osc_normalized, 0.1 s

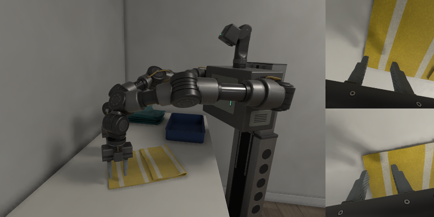R 663 -78 45, -1 0 -100, -100 -1 1, 46. L 669 135 45, 0 0 -100, -100 -1 0, 46. Base. Camera 724 817 503, -31 -91 -27, -95 31 3

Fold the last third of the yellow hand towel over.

[0.005, 0.003, -0.030, 0.000, 0.000, 0.000, 0.16, 0.000, 0.000, -0.029, 0.000, 0.000, 0.000, 0.17, 0.000, 0.000, 0.000]
